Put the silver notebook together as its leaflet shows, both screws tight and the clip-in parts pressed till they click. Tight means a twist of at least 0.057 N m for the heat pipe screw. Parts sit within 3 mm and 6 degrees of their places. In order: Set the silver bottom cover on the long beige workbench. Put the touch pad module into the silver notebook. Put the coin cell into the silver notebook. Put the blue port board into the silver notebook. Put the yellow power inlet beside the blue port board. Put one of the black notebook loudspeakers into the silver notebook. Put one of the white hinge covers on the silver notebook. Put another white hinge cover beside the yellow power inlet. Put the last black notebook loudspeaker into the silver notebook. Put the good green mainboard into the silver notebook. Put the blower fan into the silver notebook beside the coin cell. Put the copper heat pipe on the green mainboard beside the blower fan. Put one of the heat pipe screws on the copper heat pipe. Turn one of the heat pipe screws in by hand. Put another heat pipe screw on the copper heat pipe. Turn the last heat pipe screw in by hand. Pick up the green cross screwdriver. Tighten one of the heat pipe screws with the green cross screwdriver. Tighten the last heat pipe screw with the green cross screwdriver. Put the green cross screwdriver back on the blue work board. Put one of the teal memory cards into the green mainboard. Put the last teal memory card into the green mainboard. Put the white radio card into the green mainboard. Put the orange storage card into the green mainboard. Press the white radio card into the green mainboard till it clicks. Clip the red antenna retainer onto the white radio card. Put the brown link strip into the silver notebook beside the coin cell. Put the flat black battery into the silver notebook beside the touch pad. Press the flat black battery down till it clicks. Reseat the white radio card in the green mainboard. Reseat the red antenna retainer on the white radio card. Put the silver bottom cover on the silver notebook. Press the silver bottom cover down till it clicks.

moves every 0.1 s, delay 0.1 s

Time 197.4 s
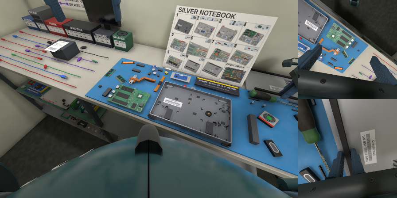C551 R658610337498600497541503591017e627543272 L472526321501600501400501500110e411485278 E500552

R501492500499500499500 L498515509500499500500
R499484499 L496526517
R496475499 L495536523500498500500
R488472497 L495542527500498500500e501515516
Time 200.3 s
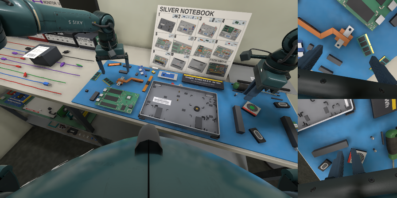C551 R596591321499600499541501591017e634537256 L463598368500600501401500487107e423523307 E500552

B500500428
B500500428
B500500431
B500500439
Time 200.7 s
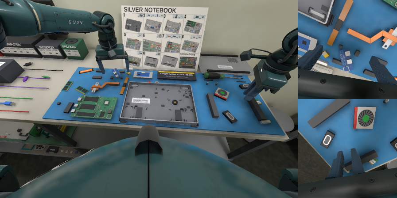C551 R596591321499600499541501591017e634537256 L463598368500600501401500487107e423523307 E500552

B500500447
B500500458
B500500470
B500500485
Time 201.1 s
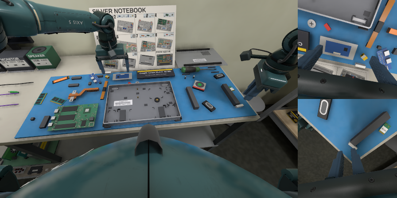C551 R596591321499600499541501591017e634537255 L463598368500600501401500487107e424523308 E500552

hold
hold
hold
hold
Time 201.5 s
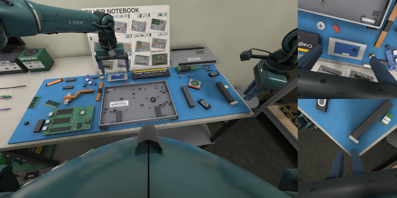C551 R596591321499600499541501591017e634537256 L463598368500600501401500487107e423523307 E500552

L500502500
L500511503500499500500
L500520505
L500521504500499500500
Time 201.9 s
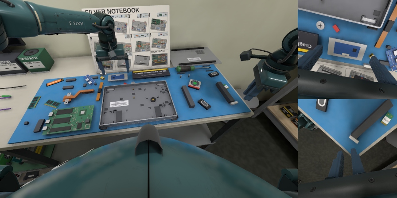C551 R596591321499600499541501591017e634537256 L463600368500600501401500486107e423524308 E500552

L500516501
L500510500
L500506500
hold
